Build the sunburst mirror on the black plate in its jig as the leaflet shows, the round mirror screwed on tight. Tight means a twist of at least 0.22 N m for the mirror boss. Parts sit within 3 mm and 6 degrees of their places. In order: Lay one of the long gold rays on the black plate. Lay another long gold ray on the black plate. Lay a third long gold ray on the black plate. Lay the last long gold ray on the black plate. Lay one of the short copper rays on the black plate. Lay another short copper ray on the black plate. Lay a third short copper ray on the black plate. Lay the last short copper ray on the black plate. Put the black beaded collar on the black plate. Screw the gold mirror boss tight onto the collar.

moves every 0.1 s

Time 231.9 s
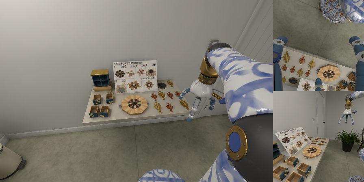C539 R566596341500600501400500505142t500418647i571541647m429541647e540534264

hold
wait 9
B502498501
B506495504
B511489507
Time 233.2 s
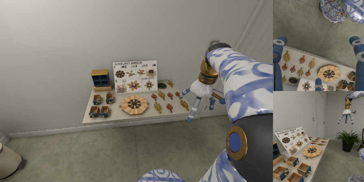C539 R566596341500600501400500505142t500418647i571541647m429541647e539534264

B517483511
B524478514
B529474518
B534469521
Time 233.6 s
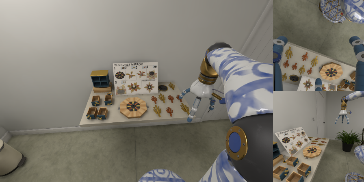C539 R566596341500600501400500505142t500418647i571541647m429541647e538534262

B538465524
B543461526
B546459527
B548456529
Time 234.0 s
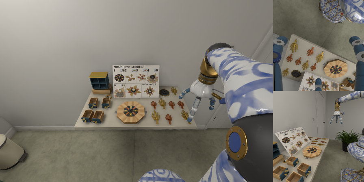C539 R566596341500600501400500505142t500418647i571541647m429541647e537534262

B550455530
B551454531
B551454531
B550454531
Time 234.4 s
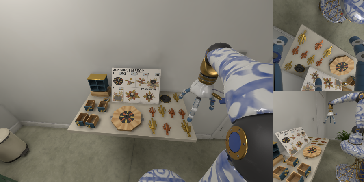C539 R566596341500600501400500505142t500418647i571541647m429541647e537534261

B549456530
B548457529
B544460526
B540463524
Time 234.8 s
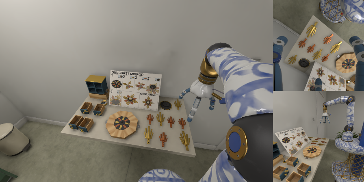C539 R566596341500600501400500505142t500418647i571541647m429541647e537534262

B536467522
B532471520
B526476516
B520481512
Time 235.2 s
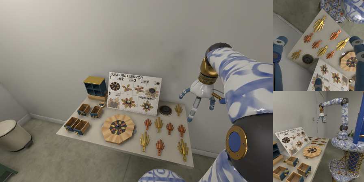C539 R566596341500600501400500505142t500418647i571541647m429541647e538534263

B514487509
B509492505
hold
hold
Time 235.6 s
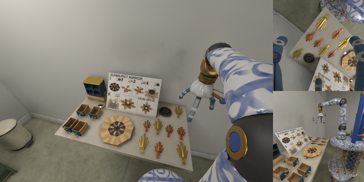C539 R566596341500600501400500505142t500418647i571541647m429541647e540534264

hold
hold
hold
hold
R497500500t500504500i496498500m504498500
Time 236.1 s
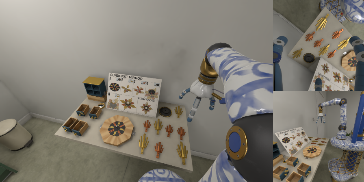C539 R566596341500600501400500505142t500418647i571541647m429541647e540534264

R494500500t500510500i492495500m508495500
R488500499500501500500t500512500i490494500m510494500
R482499498t500510500i491495500m509495500
R477499498500501500500t500507500i491495500m509495500
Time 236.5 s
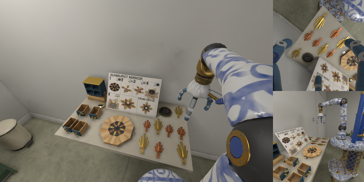C539 R561596341500600501400500506124t500430647i561535647m439535647e539534262

R474500498500501500500t500506500i491495500m509495500
R473504498500502500500t500505500i491495500m509495500
R472509498t500506500i491495500m509495500
R473520498499502501500t500507500i491495500m509495500
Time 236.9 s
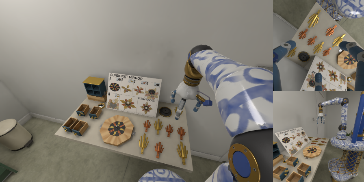C539 R550598340501600501400501508103t500437647i550529647m450529647e537534259

R473529499t500508500i491494500m509495500
R473534498500501500500t500508500i490494500m510494500
R473536497500501500500t500508500i490494496m510494496
R473537497500502501500t500508500i490494492m510494492
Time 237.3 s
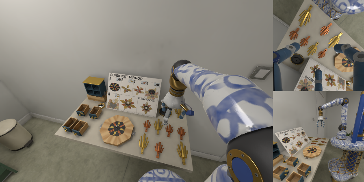C539 R538612339501600500401501510080t500447647i539522646m461523646e537534260

R473537498t500508500i490494488m510494488
R473537498501502500500t500510496i490495489m510494489
R473537498t500511492i490495493m510495493
R473537498500501501500t500512488i491495496m509495496
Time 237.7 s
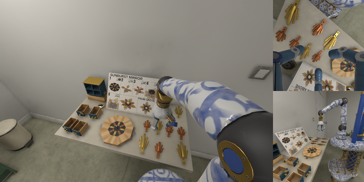C539 R527628338501600500401501513052t500459644i527515634m473515634e536534264

R473537498500501501500t500512489i498499499m502499499
R473537498500502500500t500510493i497498500m503498500
R473537498501502500500t500508497m502499500
R474537498t500506499i498499500
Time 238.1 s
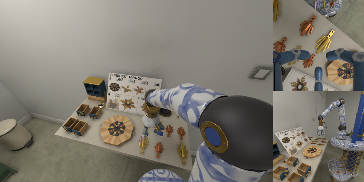C539 R515644338501600500401501515037t500472633i522513633m478513633e534535274

R475536497500501501500t500496502i496498498m504498498
R478535498500502501500t500502498i487493492m512493492
R482533499t500498500i500499500m499500500
R488525499t500503498i502501501m498501501
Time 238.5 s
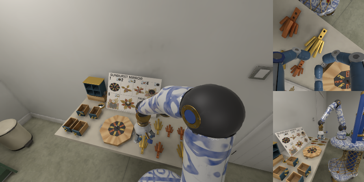C539 R506659337500600500402500517024t500473632i514508629m486508628e531539286

R494516499t500503500i507504504m494504504
R498507499m497502502
R500502500
hold
hold
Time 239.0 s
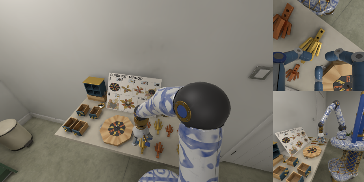C539 R504663337500600500402500517031t500476632i521512633m480512633e530540289

hold
R502505501500501500500
R505512502
R508522504500502500500
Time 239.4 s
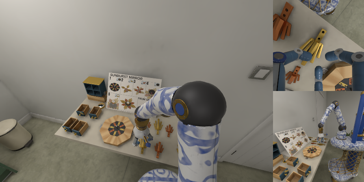C539 R505667338500600500402500518031t500476632i521512633m480512633e530541291

R509527504500503500500
R507524503
R503516501
R501510500
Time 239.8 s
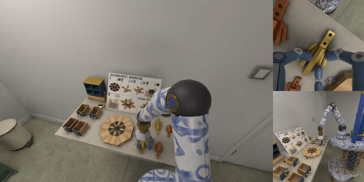C539 R508676339500600500402500521032t500476632i521512633m480512633e529545299

R500507500
R500504500
R500503500
Rm499500501
Ri500500501
Rt500499501
hold
Rt500502501i498499501m501499501
Rt500508501i494496501m506496501
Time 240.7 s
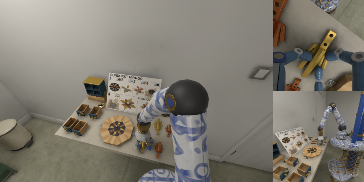C539 R508677339500600500402500521031t500477632i520512632m480512632e528546301

Rt500511501i490494501m509494501
Rt500505501i495497501m505497501
Rt500500498i498499497m502499497
Rt500503495i495496493m505496493
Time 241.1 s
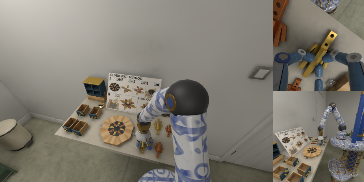C539 R508677339500600500402500521018t500482632i514509632m486509632e528546301

Rt500506494i491494491m509494491
R500499500i493495494m507494494
R500496500t500510496i493493496m507493496
R499490501t500511496i496493498m504493498
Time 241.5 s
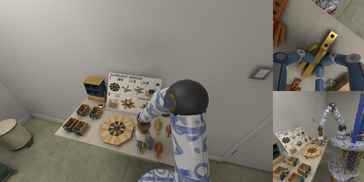C539 R508677339500600500402500521012t500482630i509508628m491508628e528546300

R496482503t500511495
R489471512t500511494i497492497m503492497
R481464523500501500500
R470470536
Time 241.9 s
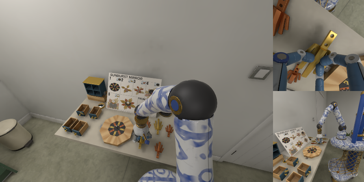C539 R503666344500600500402500521011t500482632i508508630m492508629e529543296

R461481546500501501500t500511493i498491496m502491496
R455492552
R453498553
R454501553501501501500
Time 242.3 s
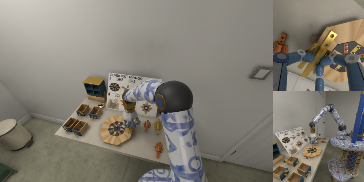C539 R486660364499600499402500522011t500482632i508508630m492508629e521552308

R456502551501501502500
R464501543t500511492i499490496m501490496
R472502532t500510494i494493494m506493494
R483505519
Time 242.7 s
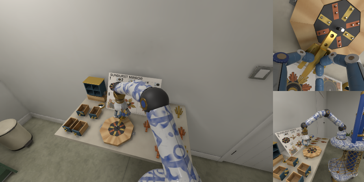C539 R470661382498600499403498523011t500482632i508508630m492508629e513567320

R492509509
R498511503
R500510501
R500506500
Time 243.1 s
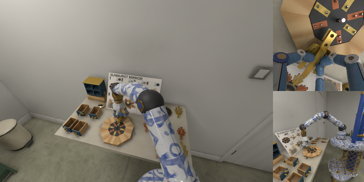C539 R468665384498600500403498523010t500482632i508508629m492508629e511571322

hold
hold
hold
R500503499501502502500
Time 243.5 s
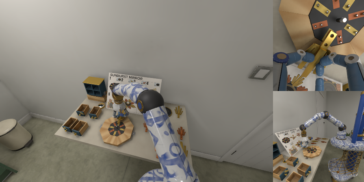C539 R468666384497600500403497523010t500482632i508508629m492508629e511571322

R500506498502504503500
R500506498
R500505499
R500505500
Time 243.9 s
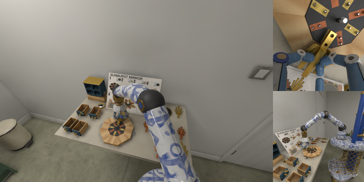C539 R468668384495600502404495526010t500482632i508508629m492508629e512570322

R500504500
R500504500
R500504500
R501504500
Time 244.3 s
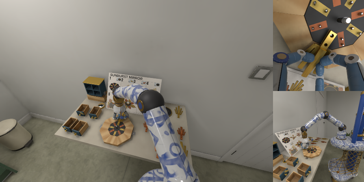C539 R468670384495600502404495526010t500482632i508508629m492508629e511572323

R500504500
R500503500
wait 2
Rt500505497i497496497m503496497
R500499500t500499500i499500500m501500500
Ri501500500m499500500
R500498500t500498500i502501500m498501500
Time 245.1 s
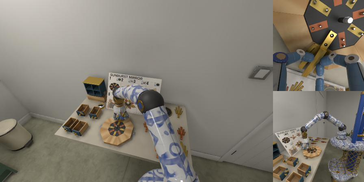C539 R468671384495600502404495526012t500481632i508508630m492508629e511572323

R502492499t500498500i503501500m497501500
R505484499t500497500i503502500m497502500
R514476497500499500500t500492500i510505502m490505502
R526474495t500488501i515507502m485507502
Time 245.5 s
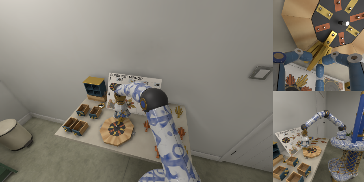C539 R472664383495600502403495525024t500475632i514511630m486511630e514568321

R541482491499499499500t500492501i514506502m486505502
R553492489499498499500i510503502m490503502
R559498488499498499500i505501501
R562499487499498498500t500500499
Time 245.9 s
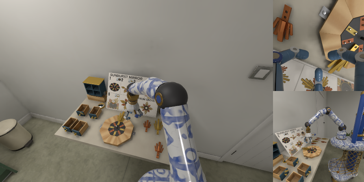C539 R494660379496600502403496523044t500469633i526515632m474515632e525558315

R563499487499498498500
R563500487499497498500i501500500m499500500
R563505487
R560512487499498498500
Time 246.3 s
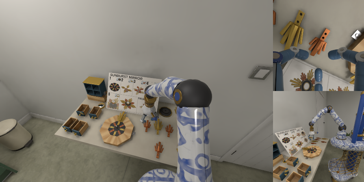C539 R521662373498600501402498520045t500469632i527515632m473515633e537552309

R552521489499498498500
R541527491
R526524494499499499500
R514515497
